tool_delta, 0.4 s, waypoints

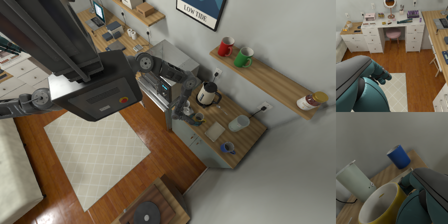R 251 1057 401, 86 32 39, 41 0 -91, 71, tips 13 4 125, 21 90 126, 4 90 125, -13 90 122. L -785 434 557, 37 90 25, 86 -22 -46, 96, tips 15 12 123, 21 -106 124, 4 -106 125, -13 -107 122. Base. Camera 2000, -3 92 40, 100 3 0

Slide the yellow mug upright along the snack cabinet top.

R499498497488500505486t503528498i499484499m500491499r500496500 L500500501 B500500500
